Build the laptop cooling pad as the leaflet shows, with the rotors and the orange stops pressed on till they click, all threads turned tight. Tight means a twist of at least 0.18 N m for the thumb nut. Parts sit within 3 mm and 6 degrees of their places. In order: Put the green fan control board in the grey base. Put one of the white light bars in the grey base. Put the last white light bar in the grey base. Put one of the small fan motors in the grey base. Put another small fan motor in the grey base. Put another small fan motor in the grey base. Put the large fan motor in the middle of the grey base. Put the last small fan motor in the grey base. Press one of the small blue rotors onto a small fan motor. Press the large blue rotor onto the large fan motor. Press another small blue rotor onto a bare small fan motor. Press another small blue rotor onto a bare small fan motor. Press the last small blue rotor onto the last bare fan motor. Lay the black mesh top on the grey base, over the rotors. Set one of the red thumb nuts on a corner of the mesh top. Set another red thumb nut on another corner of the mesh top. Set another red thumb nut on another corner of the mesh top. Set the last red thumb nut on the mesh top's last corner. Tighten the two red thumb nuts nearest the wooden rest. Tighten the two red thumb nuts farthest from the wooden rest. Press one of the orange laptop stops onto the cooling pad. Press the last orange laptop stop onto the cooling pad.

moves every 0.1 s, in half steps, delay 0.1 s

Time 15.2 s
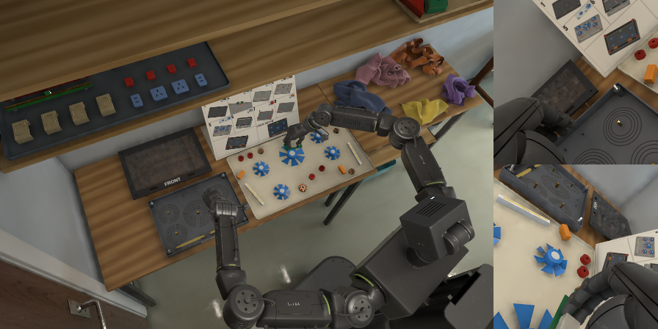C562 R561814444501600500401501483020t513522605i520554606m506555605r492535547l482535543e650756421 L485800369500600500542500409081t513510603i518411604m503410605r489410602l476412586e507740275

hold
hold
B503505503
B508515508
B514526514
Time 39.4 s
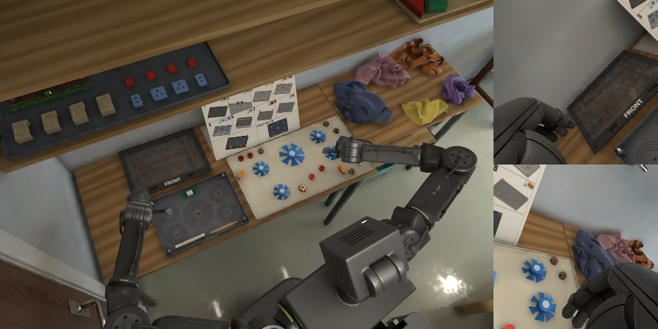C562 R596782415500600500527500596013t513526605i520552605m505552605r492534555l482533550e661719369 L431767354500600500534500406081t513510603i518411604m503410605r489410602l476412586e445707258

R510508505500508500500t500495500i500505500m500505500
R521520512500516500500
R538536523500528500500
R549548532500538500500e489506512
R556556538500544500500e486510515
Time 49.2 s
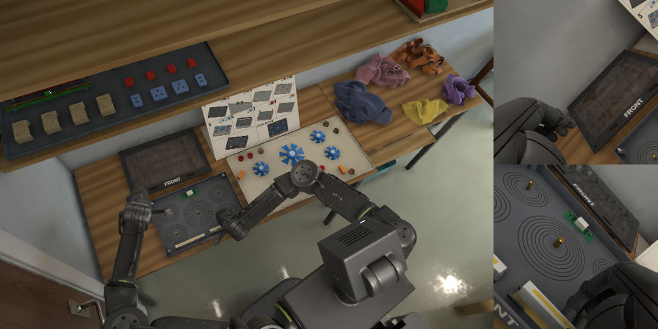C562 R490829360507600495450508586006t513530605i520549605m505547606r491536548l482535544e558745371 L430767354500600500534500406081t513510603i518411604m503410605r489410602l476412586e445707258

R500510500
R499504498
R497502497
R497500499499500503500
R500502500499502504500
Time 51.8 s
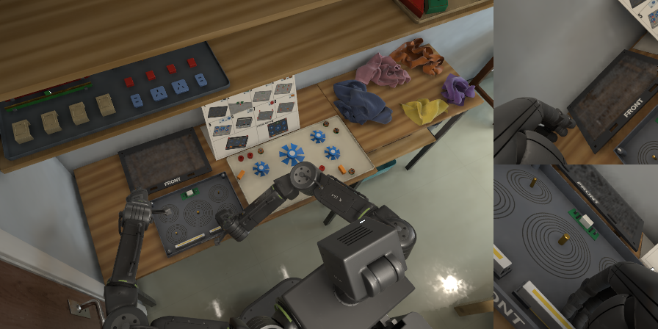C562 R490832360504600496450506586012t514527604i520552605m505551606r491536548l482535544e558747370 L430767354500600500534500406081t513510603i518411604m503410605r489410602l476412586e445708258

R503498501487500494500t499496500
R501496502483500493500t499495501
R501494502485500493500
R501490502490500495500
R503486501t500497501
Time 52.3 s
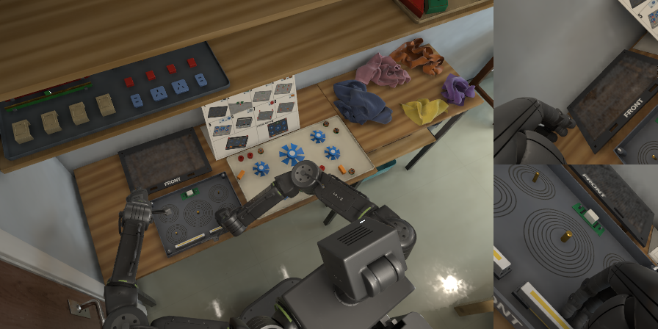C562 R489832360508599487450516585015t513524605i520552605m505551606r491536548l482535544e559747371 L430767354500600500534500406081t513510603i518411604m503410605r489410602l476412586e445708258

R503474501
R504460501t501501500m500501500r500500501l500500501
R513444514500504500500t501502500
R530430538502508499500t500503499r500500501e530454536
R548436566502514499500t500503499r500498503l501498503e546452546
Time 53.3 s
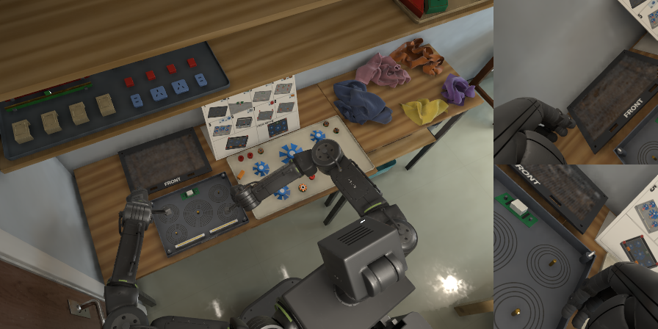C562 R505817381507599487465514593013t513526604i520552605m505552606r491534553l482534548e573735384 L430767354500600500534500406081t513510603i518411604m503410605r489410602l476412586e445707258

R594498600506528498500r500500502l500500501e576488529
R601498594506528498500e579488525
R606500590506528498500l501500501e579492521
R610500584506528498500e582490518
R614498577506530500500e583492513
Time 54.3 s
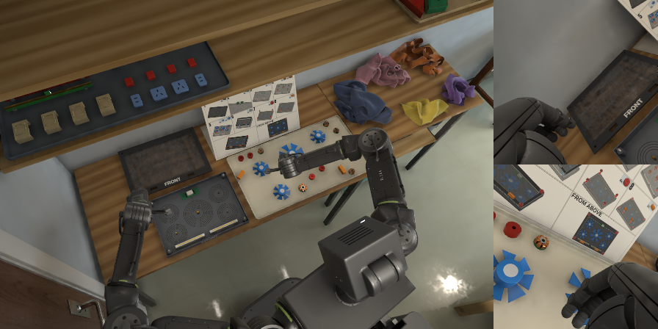C562 R551817416504600493507507600013t513526604i520552605m505552606r491534555l482533550e610730392 L430767354500600500534500406081t513510603i518411604m503410605r489410602l476412586e445708258

R634500532504530501500e592496485
R636498525506530500500e596492479
R638500518506530500500e594496473
R637498509504528501500e594496467
R638500501504528501500e594496461
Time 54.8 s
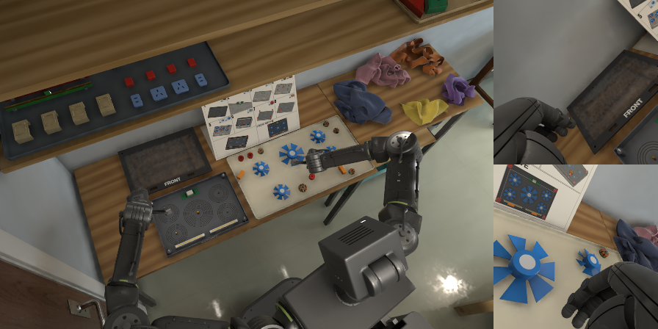C562 R579817422502600496528503596013t513526604i520552605m505552606r491534555l482533550e631729388 L430767354500600500534500406081t513510603i518411604m503410605r489410602l476412586e445708258

R638500494504526501500
R637500486503526501500
R636498482503526501500
R635504480502526499500
R631512480504526499500
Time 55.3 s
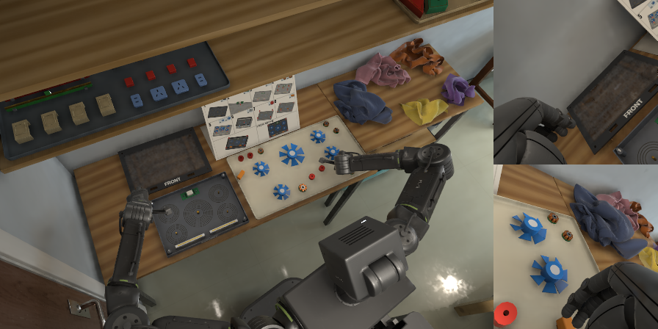C562 R608817421500600498546502589013t513526604i520552605m505552606r491534555l482533550e652728377 L430767354500600500534500406081t513510603i518411604m503410605r489410602l476412586e445708258

R610524483502522499500
R578538487502514499500
R542538494502508499500
R518524496
hold
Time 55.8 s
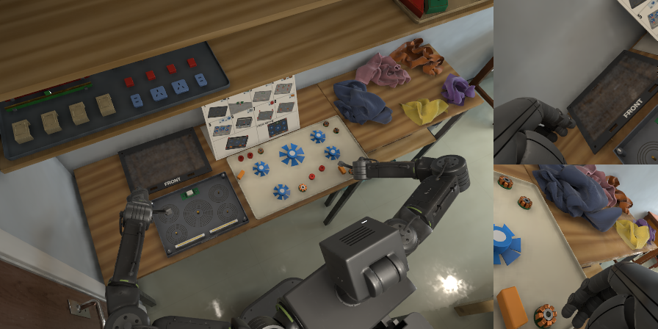C562 R627823418500600500557500582013t513526604i520552605m505552606r491534555l482533550e662729368 L431767354500600500534500406081t513510603i518411604m503410605r489410602l476412586e445708258

R501500497
hold
hold
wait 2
R497498497
hold
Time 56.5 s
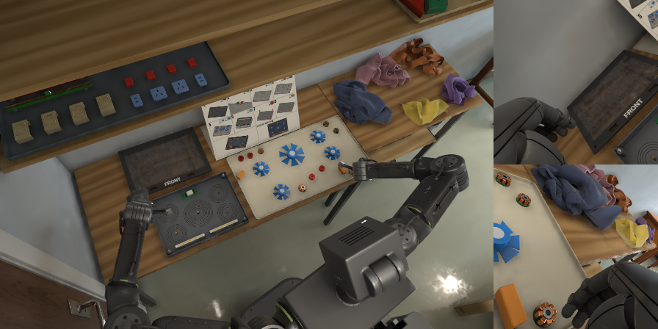C562 R627824418500600500557500582013t513526604i520552605m505552606r491534555l482533550e661729368 L430767354500600500534500406081t513510603i518411604m503410605r489410602l476412586e445708258

R497498497
hold
hold
hold
R501502504t499494500i500506500m500506499
R501506508500498500500t499489500i500511500m500511499
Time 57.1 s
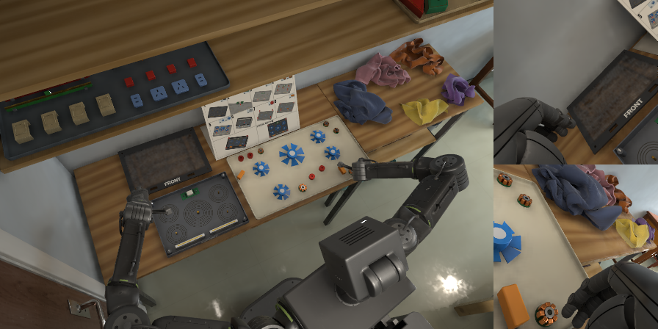C562 R627824418500600500557500582013t513526604i520552605m505552606r491534555l482533550e661729368 L430767354500600500534500406081t513510603i518411604m503410605r489410602l476412586e445708258

R502512516501496502500
R501516521t500494500
R501522527500494500500
R501526527500494500500e477512519
R500530519e478520516
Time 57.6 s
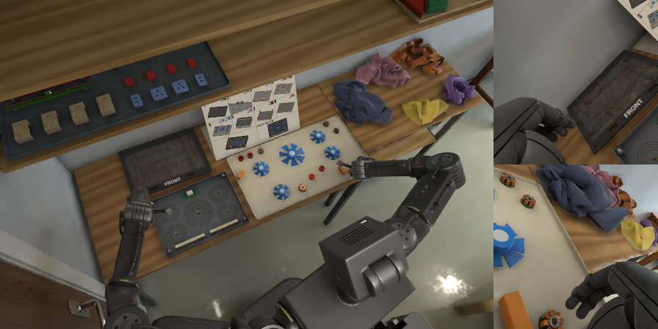C562 R627827422500600500555500583035t512516604i520563605m505563605r491534555l482533550e659730371 L430767354500600500534500406081t513510603i518411604m503410605r489410602l476412586e445708258

R501530508e481520513
R501526502e486518509
R499520498e491512505
R499512498
hold
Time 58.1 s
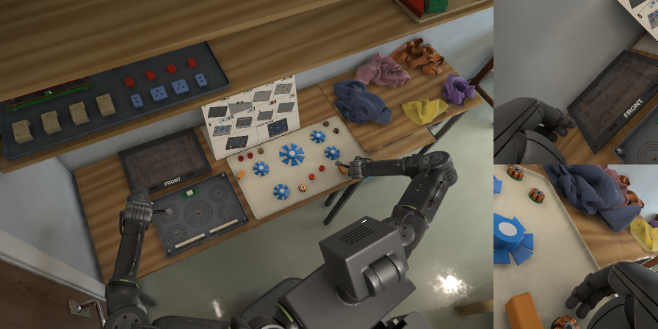C562 R627833424500600500554501584035t512515604i520563605m505563605r491534555l482533550e655734373 L431767354500600500534500406081t513510603i518411604m503410605r489410602l476412586e445708258

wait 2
Rt500503500i499498500m500498500
Rt500505500i500495500m500496500
hold
Rt500504500i500496500m500496500
Rt500504500i500495500m500496500
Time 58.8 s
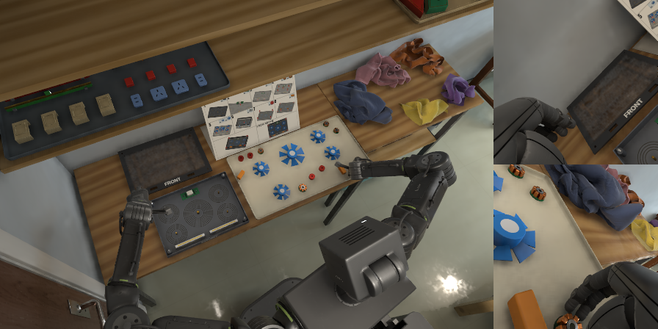C562 R627834424500600500554500584028t512519604i520559605m505560605r491534555l482533550e655734373 L430767354500600500534500406081t513510603i518411604m503410605r489410602l476412586e445708258

Rm500496500
Rt500504500i500495500m500496500
Rt500499500i499500500m501500500
Rt501505499i499498499m500499499l500500499
Rt501510498i499497499m500497499r500500497l501500498
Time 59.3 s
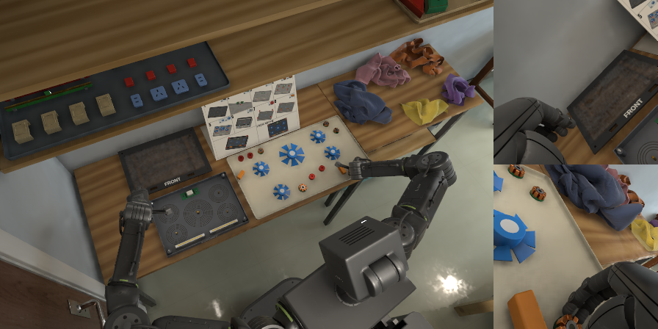C562 R627834424500600500554500584021t512521605i520555606m505556605r491534555l482533550e655734373 L430767354500600500534500406081t513510603i518411604m503410605r489410602l476412586e445708258

R502496499
R502478499i500495499m500496499l501501498
R499454498m500495499r500500498l501500498
R485426493500496500500m500495498r500500498
R467410484500490500500r500500498l500500498
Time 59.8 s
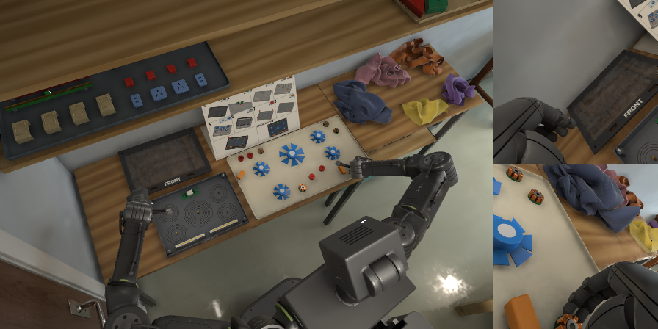C562 R627831424500600500554500584019t513523604i520555605m505556605r492534552l483533547e657733372 L430767354500600500534500406081t513510603i518411604m503410605r489410602l476412586e445708258

R433422473500480500500
R403448460500470500500m500496499r500500498l500500498
R382476452500464500500
R373490451500462500500r500501498l500501498
R372496449500464500500e444514545
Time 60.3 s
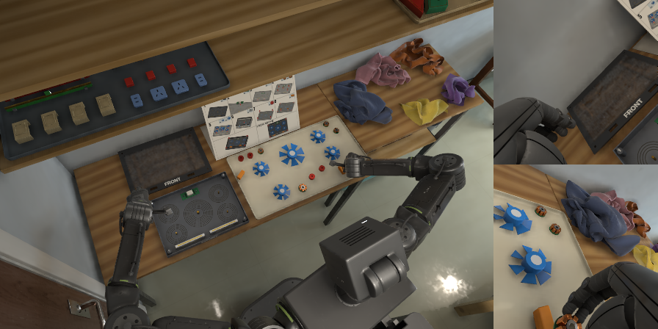C562 R612818419500600500540500592019t513523605i520554605m505556605r492534550l482533545e659730370 L431767354500600500534500406081t513510603i518411604m503410605r489410602l476412586e445708258

R372498449500464500500t501507498i499496499e434514548
R371498447498462501500i499497499r500501499l500501500e428514548
R372498449498462501500t500506498m500497499r500501500e423516546
R371498447501462502500t500507498e418518544
R372498449501462502500e413516541
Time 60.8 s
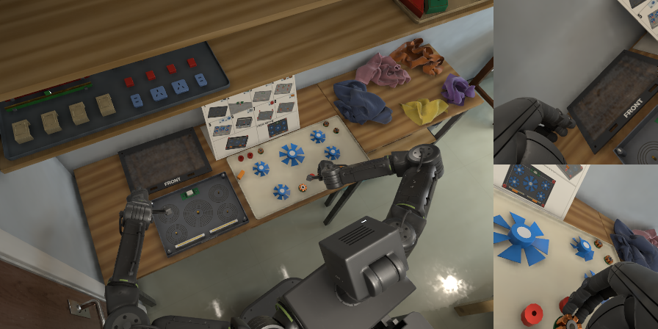C562 R584817409501600500514500599020t513523604i520554605m505556605r492535548l482535543e646733380 L430767354500600500534500406081t513510603i518411604m503410605r489410602l476412586e445707258

R372500449501462502500t501508498
R374500449498462501500t501509498i499496499m500496498r500501499
R374500449498462501500
R374498449500462500500l500500499e395514522
R374498449501462502500i500496499e393512516
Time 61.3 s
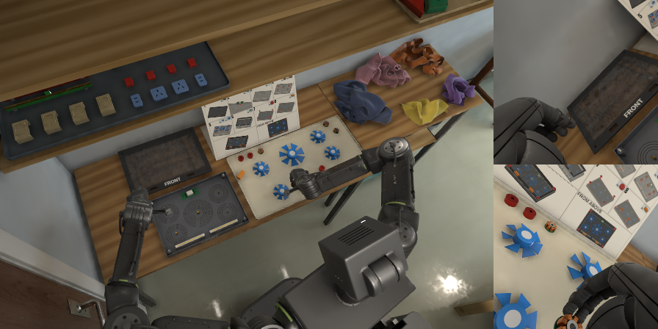C562 R557817398500600500486501599019t512523604i520554605m506556605r492536548l482535544e626738388 L430767354500600500534500406081t513510603i518411604m503410605r489410602l476412586e445708258

R372496449501464502500e391510510
R372498449501462502500e395512503
R374498449501462502500e395510496
R374498449501462502500e395508490
R374498449498462501500e395506484
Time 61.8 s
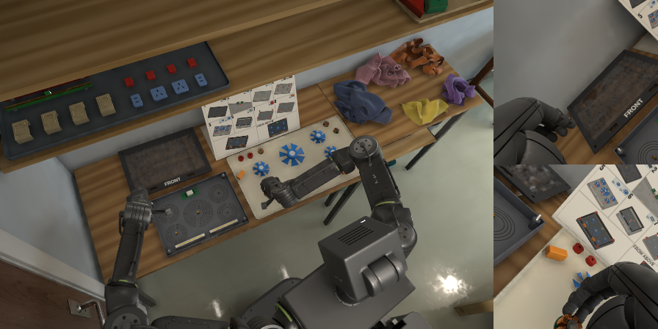C562 R529817388501600500459500591019t512523604i520554605m506556605r492536547l482535543e603740390 L430767354500600500534500406081t513510603i518411604m503410605r489410602l476412586e445708258

R374498449498464501500e397506479
R375500451501464502500e399508472
R382518454501466502500e407520465
R397536460501468502500e416528459
R431552473501478502500e441536464
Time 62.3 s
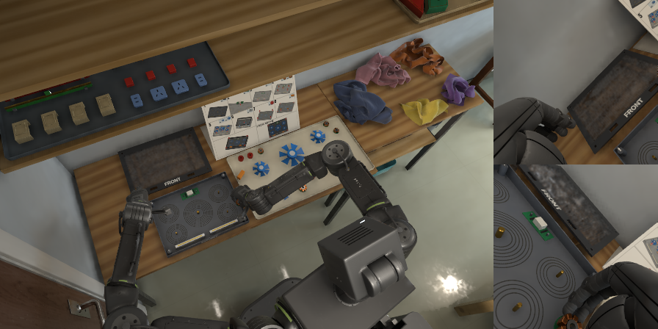C562 R502818378501600500436501577019t512523604i520554605m506556605r492536547l482535543e581742385 L430767354500600500534500406081t513510603i518411604m503410605r489410602l476412586e445708258

R466554487e467536471
R492540496e486526484
hold
Rt502508498m499495499
hold
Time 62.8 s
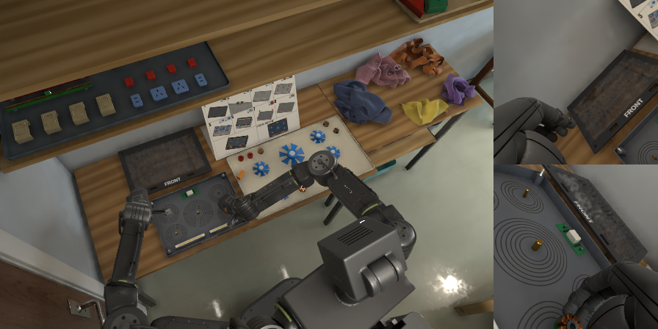C562 R493828374501600500429501571019t512523604i520554605m506556605r492536547l482535543e573748380 L430767354500600500534500406081t513510603i518411604m503410605r489410602l476412586e445707258

hold
Rt501506499i499497500m500497499
Rl501500501
R504500501r500499501
hold
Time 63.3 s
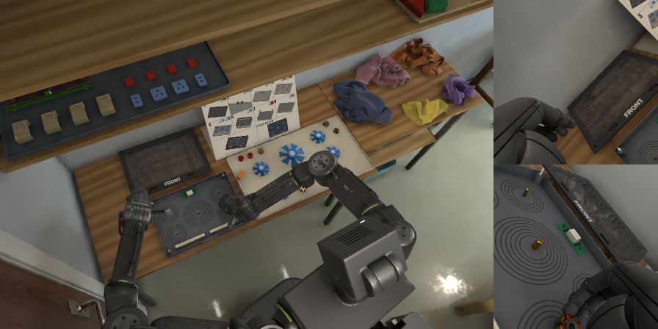C562 R493828374500600500429500571020t513523604i520555606m505556605r492536547l482535543e573748380 L430767353500600500534500406081t513510603i518411604m503410605r489410602l476412586e445708258

R504498501
R504498501
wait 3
R504502499499500503500
R504504499
R504504499
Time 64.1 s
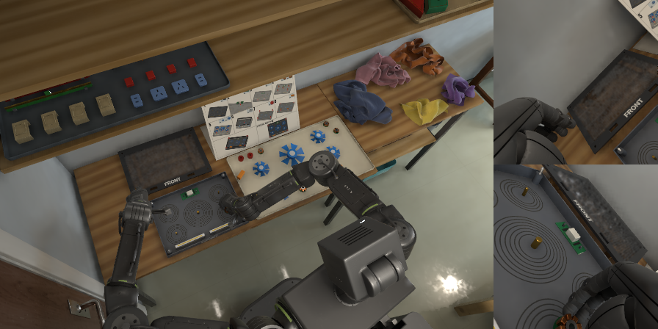C562 R493828375500600500429500571020t513523604i520555606m505556605r492535548l482535544e574748380 L430767354500600500534500406081t513510603i518411604m503410605r489410602l476412586e445708258

R502504499t499506499i500497499l500500501
R502508499
R502514499
R504518499
R504518499
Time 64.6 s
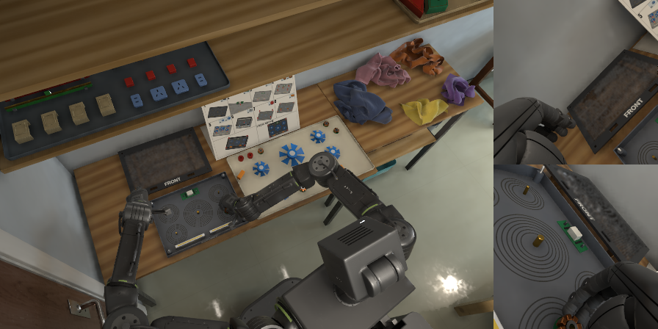C562 R493830375499600499429500571020t512522605i520554605m505556605r492535548l482535544e574749380 L430767353500600500534500406081t513510603i518411604m503410605r489410602l476412586e445708258

R504516499
R502512499
R502508499
hold
Rt501507498
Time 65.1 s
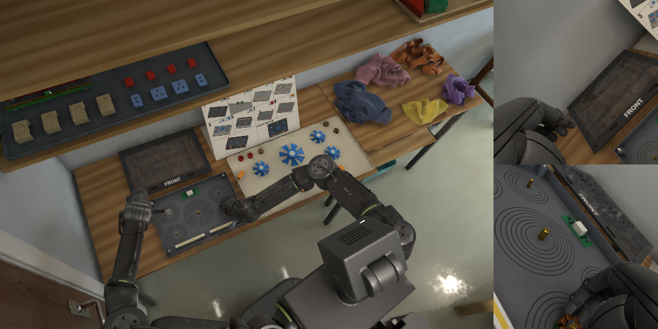C562 R493833375499600500429500571020t512523605i520554605m505556605r492535548l482535544e574752379 L430767354500600500534500406081t513510603i518411604m503410605r489410602l476412586e445708258

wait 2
Rt501503500i500499500m500499500
Rt500500501i500500501m500500501
Rt500499500i500501500m500501500
Rt500498500i500502500m500502500
Rt500498499i500503499m500502499
Rt500497500i500503500m500503500
